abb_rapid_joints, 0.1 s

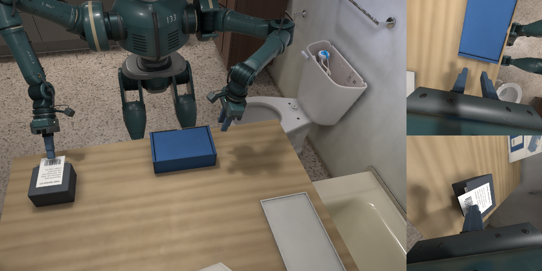R joints -26 138 -19 124 -12 -22 -121, 462 -408 101, 71 -3 -70, 70 -4 71, 0. L joints 102 43 -97 92 -72 83 -44, 494 168 162, -2 -20 -98, -100 4 1, 30. Torso joints 353. Base. Camera 1167 -98 924, -63 19 -75, 24 97 4
T_ROB_R: MoveAbsJ [-25.5,138.3,-18.9,124.2,-12.2,-21.8,-121.0], vmax, fine, tool0;
T_ROB_R: g_MoveTo 0.0;
T_ROB_L: MoveAbsJ [102.4,42.5,-97.2,92.2,-72.4,82.6,-43.7], vmax, fine, tool0;
T_ROB_L: g_MoveTo 30.2;
Set_torso [352.8];
Set_base [0.0,0.0,0.0];

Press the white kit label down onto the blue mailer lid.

T_ROB_R: MoveAbsJ [-25.0,138.5,-19.1,124.1,-12.2,-21.3,-120.9], vmax, fine, tool0;
T_ROB_L: MoveAbsJ [102.4,42.5,-97.2,92.3,-72.5,82.6,-43.6], vmax, fine, tool0;
Set_base [0.1,0.1,0.0];
